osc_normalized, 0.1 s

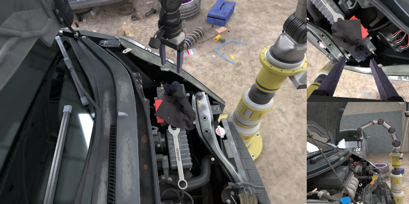R 478 70 986, 1 0 -100, 71 -71 1, 60. Camera 528 547 1458, 5 -57 -82, -99 8 -11

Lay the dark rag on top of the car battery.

[-0.001, -0.005, 0.042, 0.000, 0.000, 0.000, -0.49]
